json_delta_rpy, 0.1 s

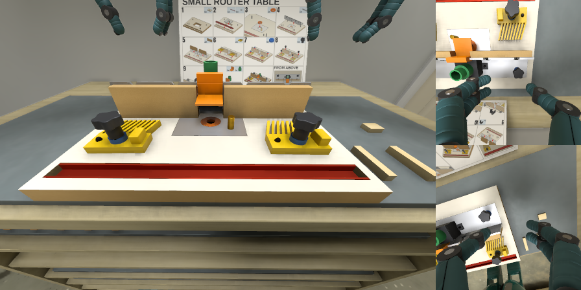R 509 -210 179, 0 0 -100, -25 -97 0, 60, tips 0 -39 145, 12 38 146, -12 38 147. L 517 137 188, 0 0 -100, 7 100 0, 59, tips 0 39 145, 12 -37 146, -12 -37 146. Base. Head 0 38. Camera 189 0 177, 79 0 -62, 0 -100 0

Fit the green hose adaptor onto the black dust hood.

{"right": {"grip": 0.48}, "left": {"position": {"x": 0.0, "y": 1.2, "z": -2.1}, "grip": 0.48}}
